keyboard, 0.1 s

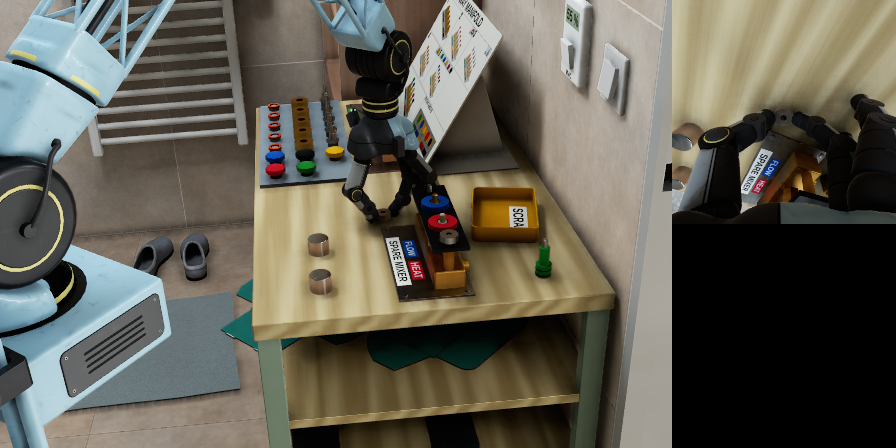R 43 700 1349, 0 100 0, 89 0 46, 21, tips 0 -24 175, 30 95 176, 0 20 178, -30 94 176. Camera 724, -3 47 88, 100 6 0

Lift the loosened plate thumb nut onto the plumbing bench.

> z4 thumb 0 -2 0 middle 0 2 0
